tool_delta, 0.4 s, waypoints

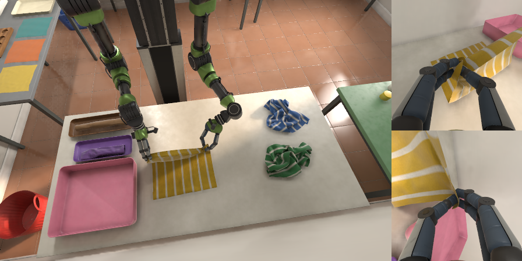R -242 856 282, 26 48 -84, 3 -87 -49, 0, tips 0 -5 145, 12 4 147, -12 5 148. L 41 896 342, -35 45 -82, -91 2 41, 0, tips 0 5 145, 12 -5 148, -12 -8 147. Base. Camera 1057, -1 90 44, 100 1 0

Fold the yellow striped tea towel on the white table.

R492496551511498503501t500518490i500486493m500483491 L491483537499486487500t500483491i500516492m500513494 B501500500
